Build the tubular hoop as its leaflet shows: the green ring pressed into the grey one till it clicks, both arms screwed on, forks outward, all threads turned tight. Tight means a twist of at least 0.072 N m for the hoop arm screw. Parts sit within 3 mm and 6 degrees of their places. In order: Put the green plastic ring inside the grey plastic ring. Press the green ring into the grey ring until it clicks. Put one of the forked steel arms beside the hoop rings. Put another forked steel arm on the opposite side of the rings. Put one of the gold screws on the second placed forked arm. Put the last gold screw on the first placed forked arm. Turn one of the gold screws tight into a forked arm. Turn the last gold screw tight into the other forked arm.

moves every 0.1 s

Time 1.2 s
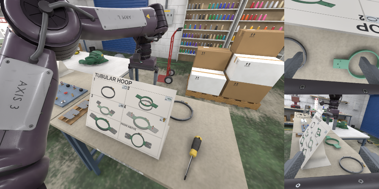C536 R580556282432507573570476568110e605604181 L498573367500600500407500536110e455508303 E521536

R498499499 L498500499
R498497499 L498498499
R499492499e501492500 L499493499e503495501
R499486499e501484500 L499486499e502487501
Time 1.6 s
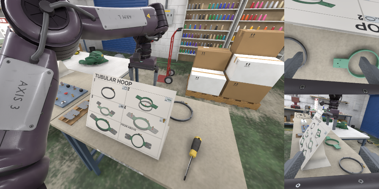C537 R580555282432507573570476568110e605605181 L498573366500600500407500536110e456509303 E521536

R498480499e501479500 L498480499e503482501
R498475499e503476501 L498476498e505480500
R498474499e504476502 L498475499e506480499
R499477499e502478501 L498477499e505481500
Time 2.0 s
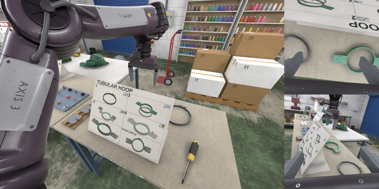C536 R580554282432507573570476568110e605605182 L498571367500600500407500536110e457508303 E521536

R499478499e502478500 L499478499e504481501
R498479499e501478500 L499479499e503481501
R498479499e501478500 L498480499e503481501
R498479499e501478500 L498479499e503481501
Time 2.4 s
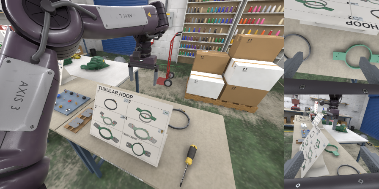C536 R580554282432507573570476568110e605605182 L498571366500600500407500536110e457508303 E521536

R498478499e501478500 L498479499e503481501
R498479499e501478500 L499480499e503481501
R499480499e501478500 L498480499e503482501
R499480500e501479500 L498480499e503482501
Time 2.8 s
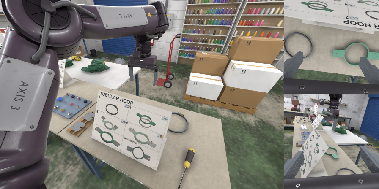C536 R580554282432507573570476568110e605605181 L498571367500600500407500536110e457508303 E521536

R498482499e500480499 L499483499e500483502
R498488499e498484498 L498489499e498486504
R498495499
L498499498
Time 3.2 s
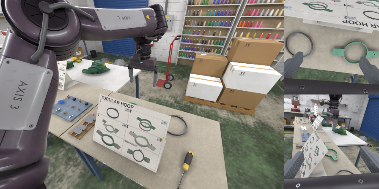C536 R580556282432507573570476568110e604604181 L498573367500600500407500536110e455508304 E521536

hold
hold
hold
B500500501
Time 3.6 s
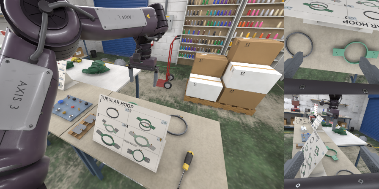C536 R580556282432507573570476568110e604604181 L498573366500600500407500536110e455508303 E521536

B504501507
B512502520
L498501502 B520503534
B527505547
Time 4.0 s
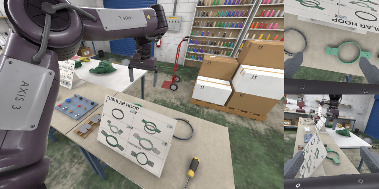C536 R580556283432507573570476568110e604604179 L498573367500600500407500536110e457508305 E521536

B533507557
B537507564
B539508569
B540509571
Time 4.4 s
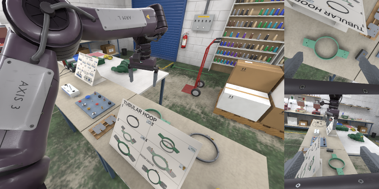C536 R580556282432507573570476568110e602604175 L498573367500600500407500536110e457508302 E521536

B540509570
B537508566
B533507559
B528505549
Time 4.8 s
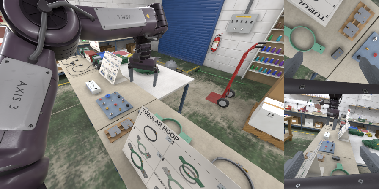C537 R580556281432507573570477568110e603604176 L498573366500600500407500536110e456507301 E521536

B522504537
B514502524
B505501510
hold
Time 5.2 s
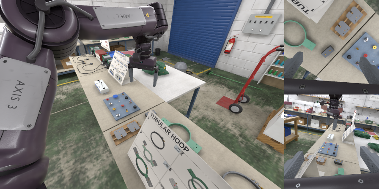C537 R580556281432507573570476568110e604604180 L498573366500600500407500536110e455507302 E521536

hold
hold
hold
hold
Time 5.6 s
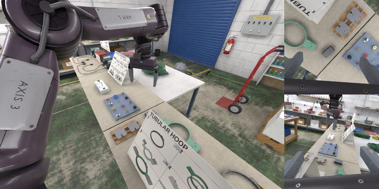C536 R580556282432507573570476568110e604604181 L498573367500600500407500536110e456508304 E521536

hold
hold
hold
hold
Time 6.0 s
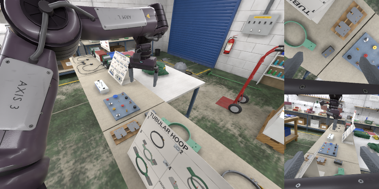C536 R580556282432507573570476568110e604604181 L498573366500600500407500536110e455508303 E521536

E499501
E483506
E455517
E425528
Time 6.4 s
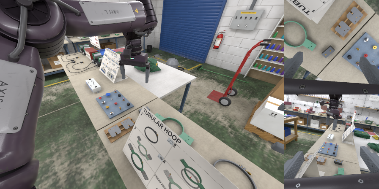C539 R573555291424507565562476575110e609603193 L483572366500600500403500526110e447507298 E515538

E408535
E410533
E434524
hold
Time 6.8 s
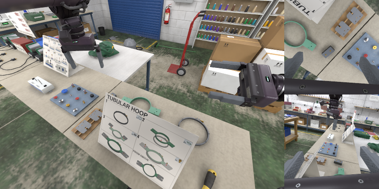C546 R546552314406507534532476592110e613600235 L435569353500600500400500491110e425504278 E495546

hold
hold
hold
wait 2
R499500499500501500460
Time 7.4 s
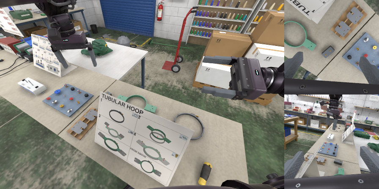C547 R543551316405507531529476593110e613600239 L431568351500600500401500488110e424503275 E493547

R496506503498504498460
R493513508496506495460
R490520513496507495500
R487527517496508495460
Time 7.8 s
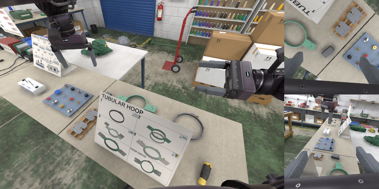C547 R541557320409513538535479591087e613599238 L431568351500600500401500488110e424503275 E493547

R484533521495509495460
R482537524495509495460
R482539525495509495466
R482539525495509496500
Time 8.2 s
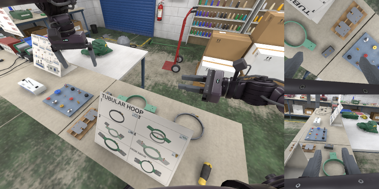C547 R533573331416523548545483588031e614598238 L431568351500600500401500488110e424503275 E493547

R482539525495509496500
R482539525495509495500
R482539525494509496500
R482539525494510496500e496503523
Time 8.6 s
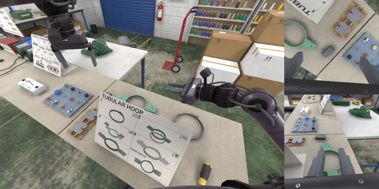C547 R525591343424533556556488582026e616595244 L431568351500600500401500488110e424503275 E493547

R482540525494510496500e489511525
R483540525494509497500e483517524
R483539525495509497500e477522523
R482539524495509497500e473524522
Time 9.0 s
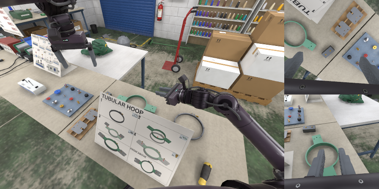C547 R518609354434542563566491574026e609602254 L431568351500600500401500488110e424503275 E493547

R481539524494509497500
R482539524494510497500
R483539524494510497500
R484537523494509498500
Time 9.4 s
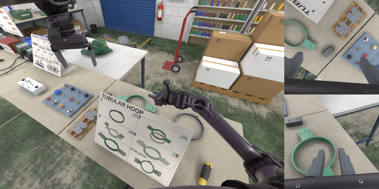C547 R510627366446551567576495565026e597611262 L431568351500600500401500488110e424503275 E493547

R486533520494509498500
R489528516494510498500
R492521511494510498500
R495515506494509498500e479507508
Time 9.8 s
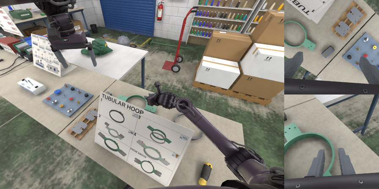C547 R506640373457559569584499554026e587615267 L431568351500600500401500488110e424503275 E493547

R498507503496506499500
hold
hold
hold
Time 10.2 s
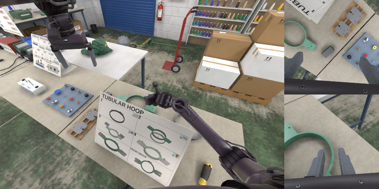C547 R505642374461562569587500549026e583616268 L431568351500600500401500488110e424503275 E493547

hold
hold
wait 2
R498503502
R496507506
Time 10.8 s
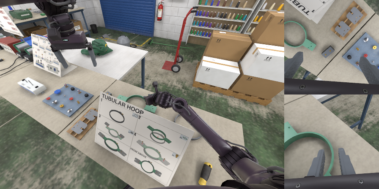C547 R505643375461562569587500549026e583616269 L431568351500600500401500488110e424503275 E493547

R495511508
R495514509
R495516507
R497514505
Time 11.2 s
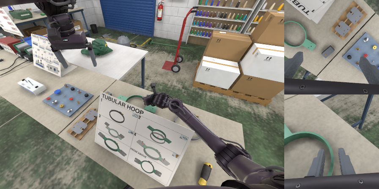C547 R503649379461562569587500549026e580616271 L431568351500600500401500488110e424503275 E493547

R498511502500500501500
R500508500
R500505499
hold
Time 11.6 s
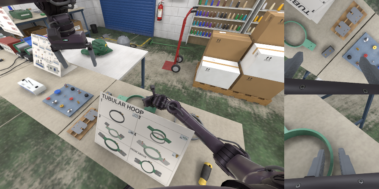C547 R502654380461561568587501549026e579617271 L431568351500600500401500488110e424503275 E493547

hold
R500499499501500500474
hold
hold
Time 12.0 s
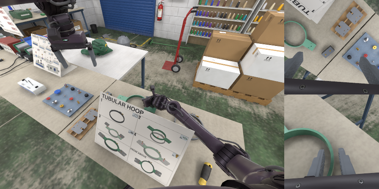C547 R502654380461561569587500549026e579617271 L431568351500600500401500488110e424503275 E493547

hold
hold
hold
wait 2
R501491499
